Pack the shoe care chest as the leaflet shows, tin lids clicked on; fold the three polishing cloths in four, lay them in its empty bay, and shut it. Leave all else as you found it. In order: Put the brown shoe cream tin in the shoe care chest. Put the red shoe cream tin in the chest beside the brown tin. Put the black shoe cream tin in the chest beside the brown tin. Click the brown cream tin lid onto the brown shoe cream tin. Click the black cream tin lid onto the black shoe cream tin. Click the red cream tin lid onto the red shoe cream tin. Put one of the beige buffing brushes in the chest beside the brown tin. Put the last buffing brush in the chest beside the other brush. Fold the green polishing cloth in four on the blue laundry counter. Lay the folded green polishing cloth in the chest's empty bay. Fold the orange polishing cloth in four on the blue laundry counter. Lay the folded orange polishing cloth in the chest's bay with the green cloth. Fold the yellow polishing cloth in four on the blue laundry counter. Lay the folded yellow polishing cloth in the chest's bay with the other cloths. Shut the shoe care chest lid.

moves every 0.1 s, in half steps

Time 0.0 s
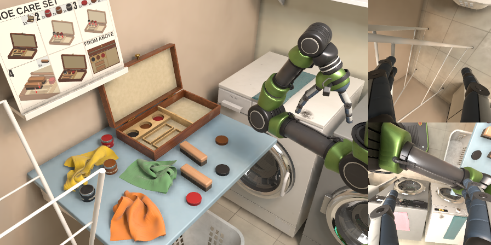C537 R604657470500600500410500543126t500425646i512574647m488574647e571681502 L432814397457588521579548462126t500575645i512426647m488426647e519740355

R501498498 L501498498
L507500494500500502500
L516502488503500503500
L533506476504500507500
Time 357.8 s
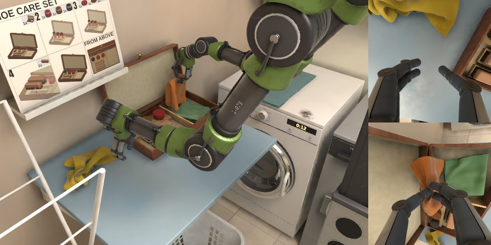C537 R492697598473595519577533446000t500496645i512508648m488510646e583643517 L445711490490599508544497590035t500527646i512475646m488474647e515648421

R482518519502504501500
R485518514
R492520508500502502500
R500522500
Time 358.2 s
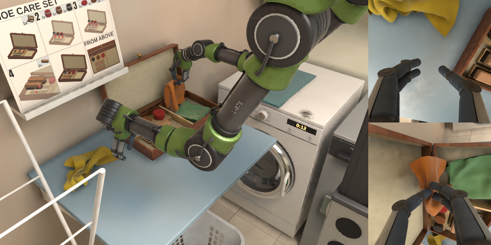C537 R489700600473594520577533445000t500496645i512508648m488510646e580640520 L445711490490599508544497590035t500527646i512475646m488474647e515648421

R508524492
R515526486502500501500
R520526481503500503500
R525524477
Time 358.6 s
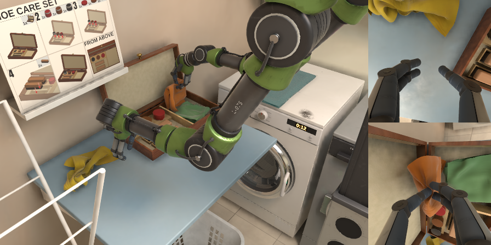C537 R491705598472594521576535445000t500496645i512508648m488510646e582641519 L445711490490599508544497590035t500527646i512475646m488474647e515648421

R529526475503500503500
R531524474503500505500
R531524474
R531524474503500505500
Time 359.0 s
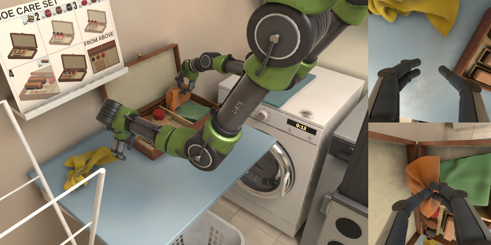C537 R496709594470593522575537446000t500496645i512508648m488510646e587645514 L445711490490599508544497590035t500527646i512475646m488474647e515648421

R530524472
R530524472503500503500
R529522475503500503500
R529522475503502505500
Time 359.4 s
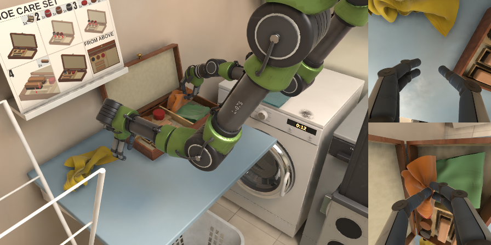C537 R501713590468592524574540446000t500496645i512508648m488510646e592649509 L445711490490599508544497590035t500527646i512475646m488474647e515648421

R531524474503502505500
R530522472503500505500
R529522475
R529520475503500503500
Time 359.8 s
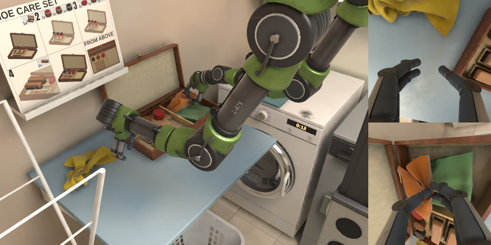C537 R505717586465590525573543447000t500496645i512508648m488510646e597651504 L445711490490599508544497590035t500527646i512475646m488474647e515648421

R527518477503500505500
R527518477503500505500
R524516480505500505500
R524514478
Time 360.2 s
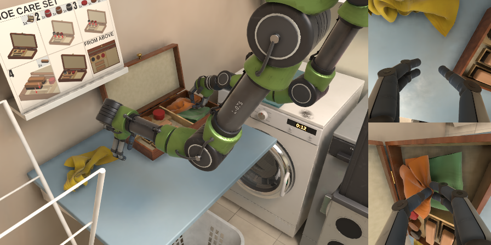C537 R509720583463589527572546448000t500496645i512508648m488510646e601653500 L445711490490599508544497590035t500527646i512475646m488474647e515648421

R522512480503500503500
R519510483503500503500
R514508489
R508504492
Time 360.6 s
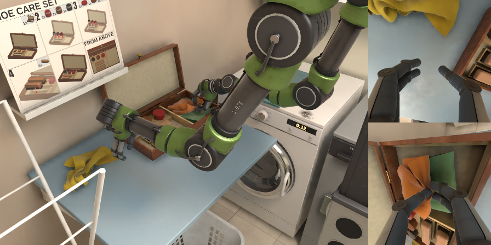C537 R512722580462588528571548449000t500496645i512508648m488510646e604654497 L445711490490599508544497590035t500527646i512475646m488474647e515648421

hold
hold
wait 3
Rt500512493i500486493m500492496
Rt500499498i500498497m500501499
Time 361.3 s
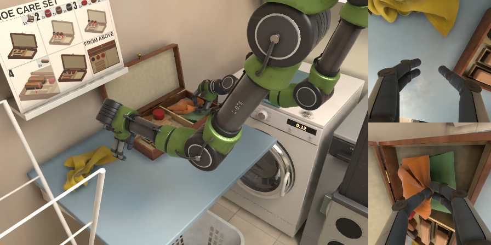C537 R512722580461588528571548449000t500496645i512508648m488510646e605654497 L445711490490599508544497590035t500527646i512475646m488474647e515648421

Rt500482501i500513499m500513501
Rt500476501i500520499m500518501
Rt500477501i500520500
Rt500488500i500512500
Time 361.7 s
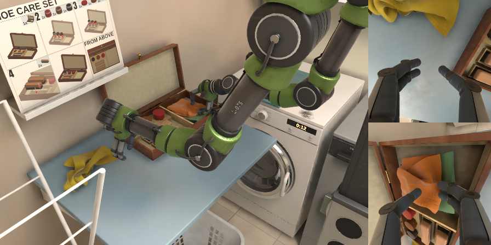C537 R512722580461588528571548449036t500473645i512526647m488526647e605654497 L445711490490599508544497590035t500527646i512475646m488474647e515648421

hold
Ri500501500
hold
hold
R501496498
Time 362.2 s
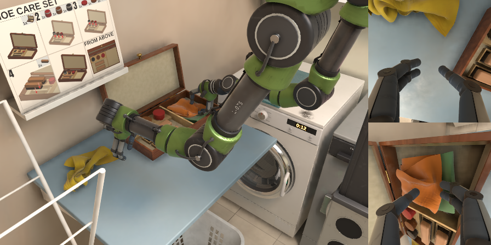C537 R512722580461588528571548449040t500471645i512528647m488528647e605654497 L445711490490599508544497590035t500527646i512475646m488474647e515648421

hold
R503494497
hold
R503494497
